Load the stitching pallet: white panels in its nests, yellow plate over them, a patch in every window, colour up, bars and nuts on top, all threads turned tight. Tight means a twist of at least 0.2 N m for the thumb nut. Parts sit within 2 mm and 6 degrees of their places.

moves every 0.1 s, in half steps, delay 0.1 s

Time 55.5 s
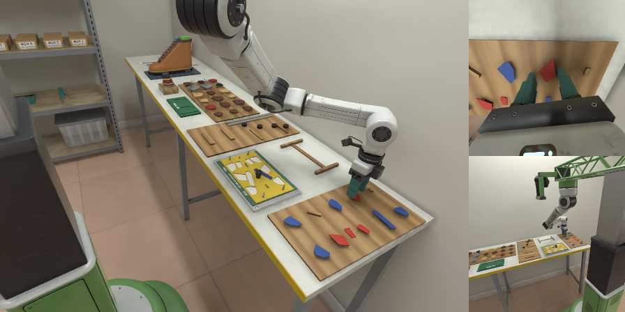C535 R605639406500600500578500563043e534574448

R499516503500502500500
R498518501
R500514500
R500510500
hold
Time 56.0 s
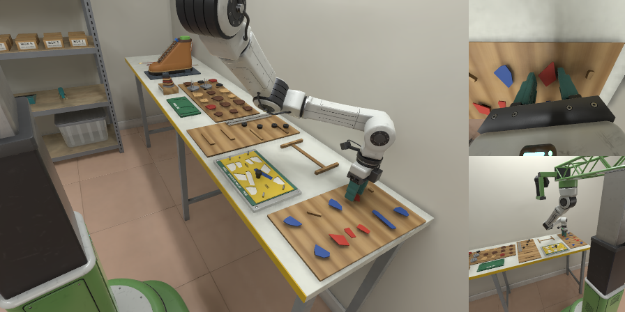C535 R605642406500600500579500562043e534575447

R500502500
R500500500500500500485
hold
hold
hold
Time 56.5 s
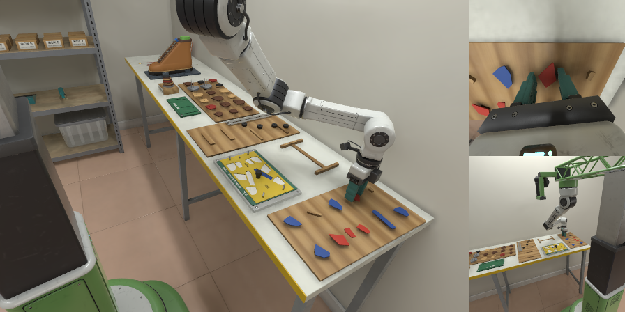C535 R605643406500600500579500562037e534575447

hold
hold
hold
R499500498500500500493
R499500498500500500504
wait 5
R500494500
R498484501
R495470504
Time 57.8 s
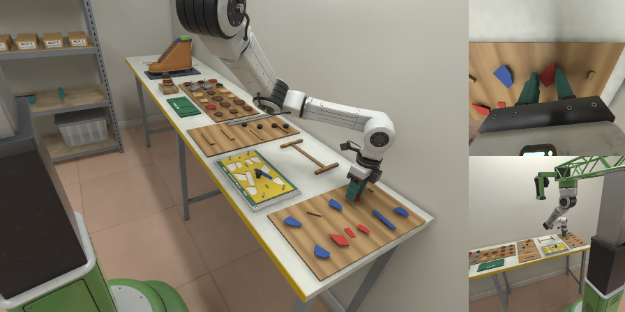C535 R605642406500600500579500562033e534575447

R489462506
R469462515500502500500
R443468525500504500500e450496539
R418480538500506500500
R402492546501508502500
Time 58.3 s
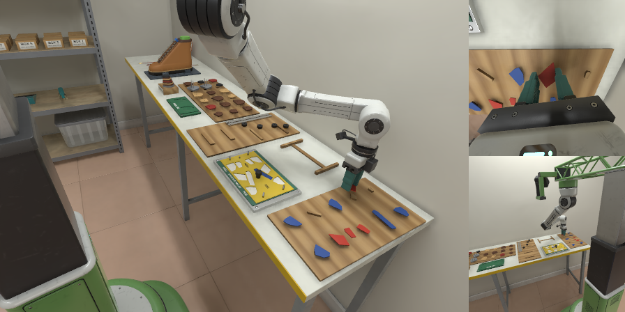C535 R596633411501600500580500560033e523574456

R394498547501508502500
R392500547501508502500
R392502549501508502500
R392502549499508503500
R392500549499506503500
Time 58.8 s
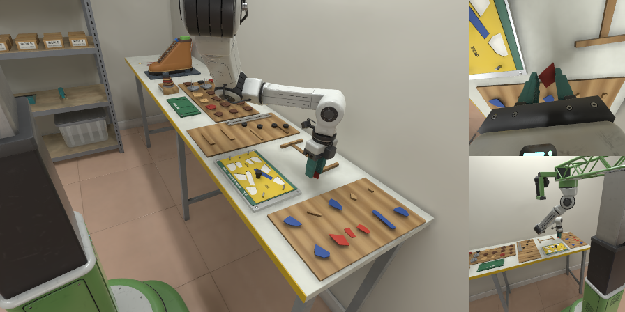C535 R571633422501600501584499555033e499574464

R392500549500506500500
R396504548500508500500
R404508545499508503500
R426518535499506503500
R449528523
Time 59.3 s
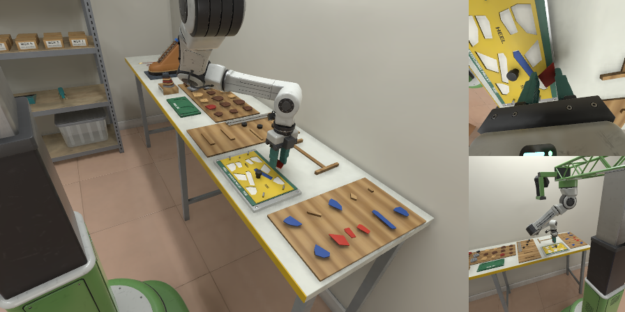C535 R543634435500600500587500549033e468563470

R472530512
R489526506
R498516501
R500508500
hold
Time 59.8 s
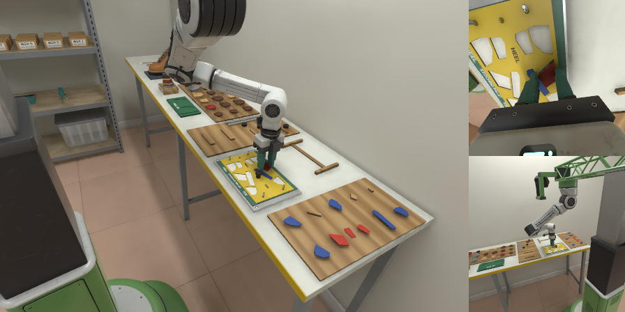C535 R536640439500600500588500548033e461561468

hold
R500500500
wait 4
R500502500
R500506500
R500508500
R500506500
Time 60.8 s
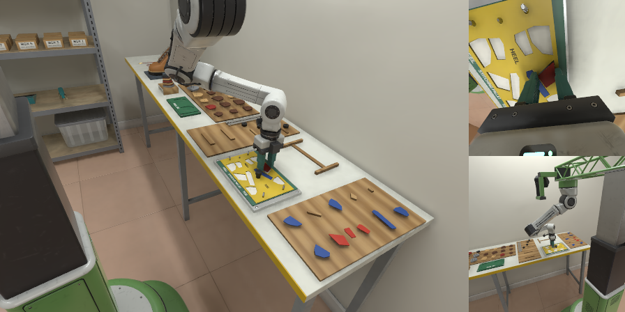C535 R536642439500600500588500548033e461562468

hold
hold
hold
R502498499500498500500
hold
hold
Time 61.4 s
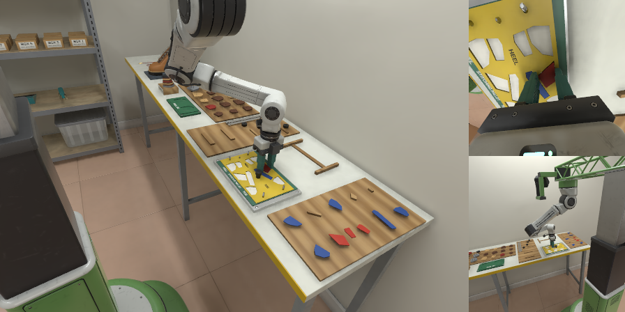C535 R536642439500600500587500549033e461562468

R499500498
hold
R500500500
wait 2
R500500500502500499510
R500500500502500499507
hold
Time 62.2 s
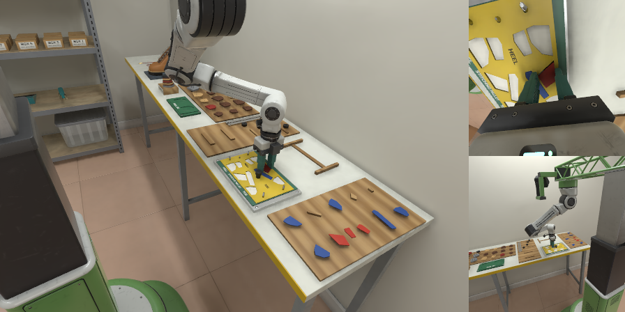C535 R536642439500600501587500549033e461562468

hold
hold
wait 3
R500494500
R500490500500498500460
R499486498
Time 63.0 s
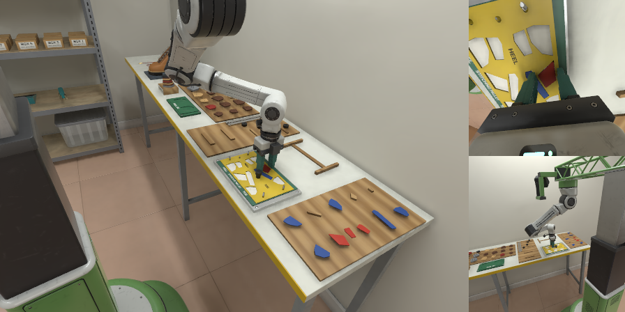C535 R536642439500600501587500549040e461562468

R503484497500492500500
R512488492500476500500
R521496482500460500500
R527500475500448500500
R530500477500444500500
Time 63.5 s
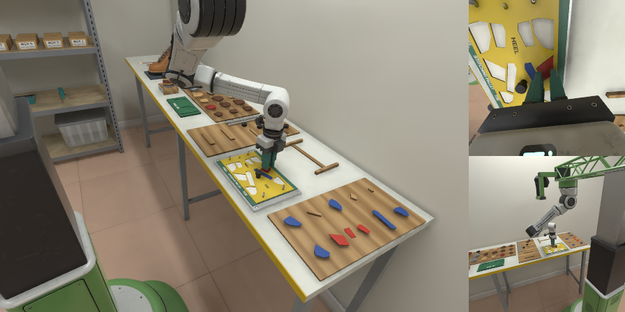C535 R539639436500600500574500567007e463568464

R523502481500456500500
R515508488500472500500
R506512494500486500500
R502514499
R500510500
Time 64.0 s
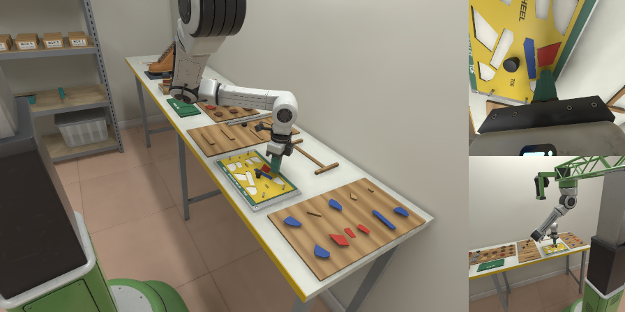C535 R544641432500600500551500586000e465575458

R500506500
hold
R498500501
R494500502
R492500503
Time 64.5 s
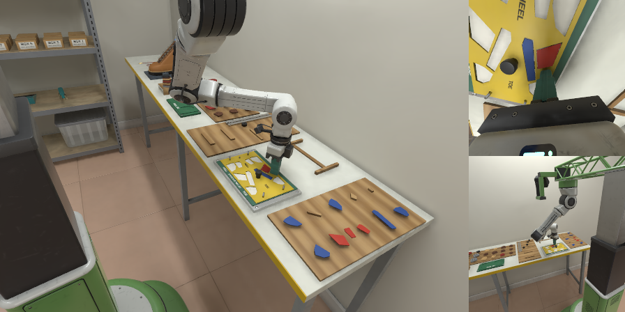C535 R543642432500600500551500586000e465575458

R495498504
R495498504
R494500502
R496500501
hold
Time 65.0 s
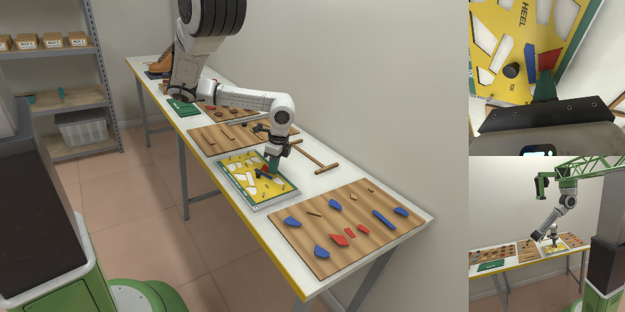C535 R542642433500600500551500586000e463574458

hold
hold
R500492500
R499484498500500500540
R502470493e502500499
R504462482e508504499
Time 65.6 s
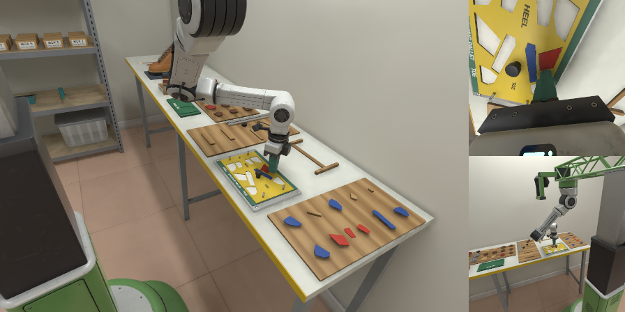C535 R542640433500600500551500586000e463574459

R511464454500502500500e524514496
R520472427500504500500e545528488
R527484403500506500500e561542476
R528494390500506500500e572550464
R530498383500506500500e576552451
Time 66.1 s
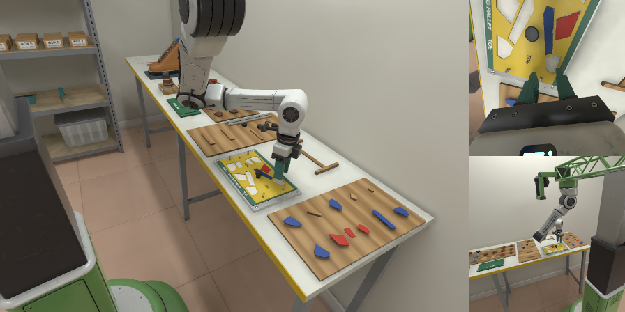C535 R546633415500600500554500584040e472579456

R530500381500508500500e586544456
R530500381500508500500e592536454
R530500383500506500500
R530500383500506500500
R530500383498508501500
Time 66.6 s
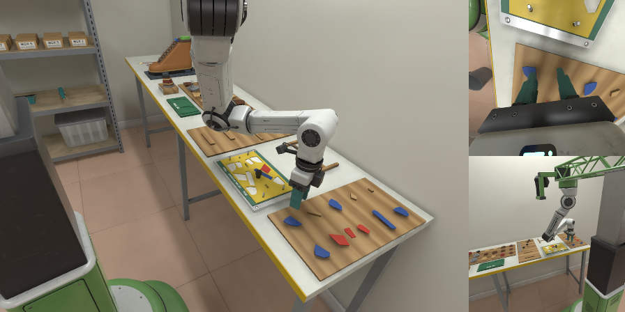C535 R555633380500600501560500580040e498594437

R531500385500506500500e542542385
R528502390499506498500e525536374
R522510407499506498500
R518518432
R512522462
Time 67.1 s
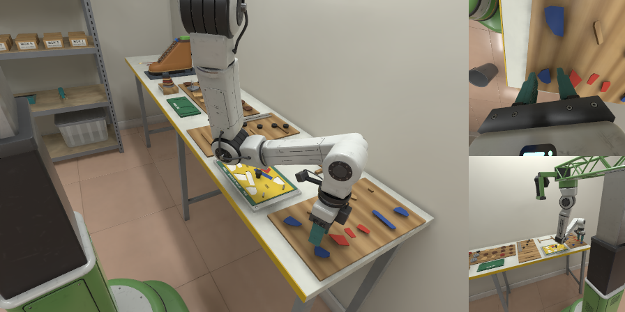C535 R561634355500600500564500577040e504601412

R505522485
R504516499
R502508499500502500500
R500502500
hold
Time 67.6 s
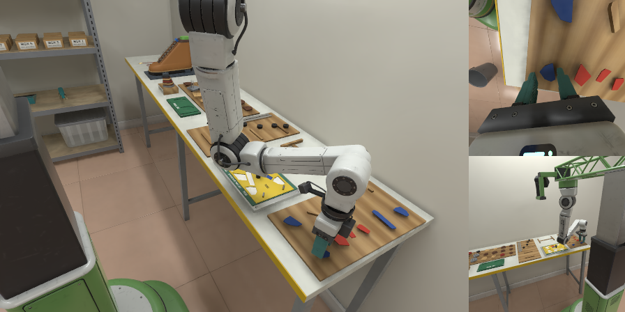C535 R563639352500600500565500576040e503602407

hold
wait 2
R500508500500498500500
R500516500
R501518502
R501514502
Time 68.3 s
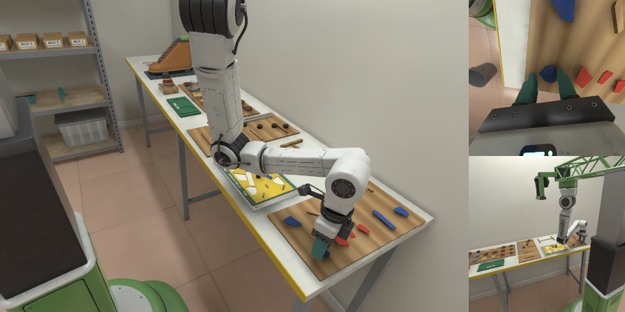C535 R563641352500600500564500577040e503602408

R500510500
R499506498
hold
hold
R500498500500500500484
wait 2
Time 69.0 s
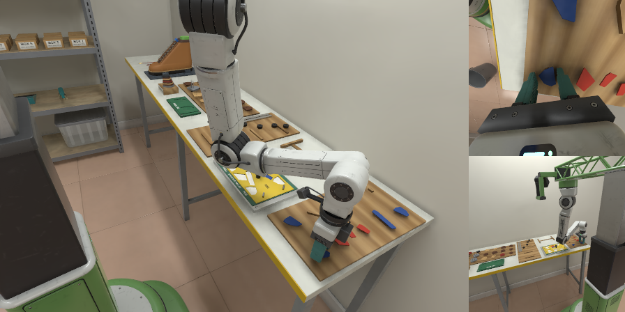C535 R563643352500600500564500577040e504602409

hold
hold
hold
hold
R500500500500500500493
R500500500500500500504
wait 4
R500492500
R498482501
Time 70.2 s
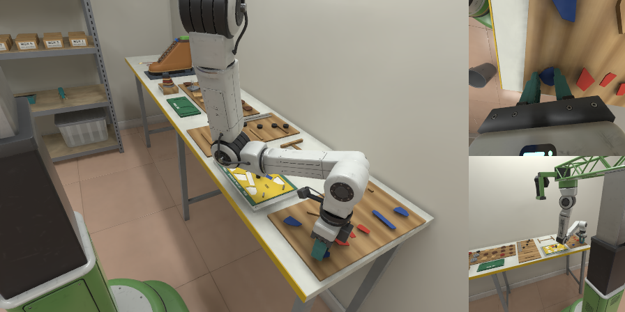C535 R563642352500600500564500577030e504602408

R498468507
R496460518500502500500
R488462545500508500500
R482472574500512500500e502480589
R476484600500516500500e489468617
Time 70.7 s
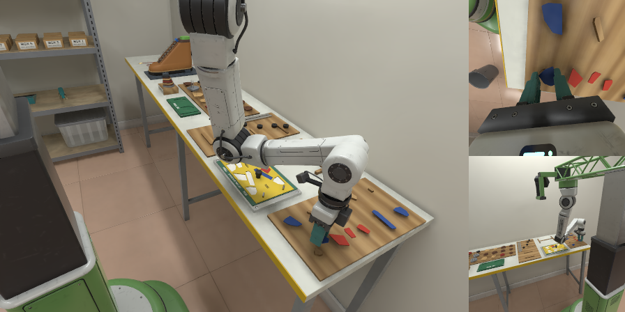C535 R561634359501600500567499574030e505601413

R469494615501518502500e474458630
R467500622501518502500e461448629
R467500622499518503500e449442618
R467500622499520503500e440436606
R469500622500520500500e435432596
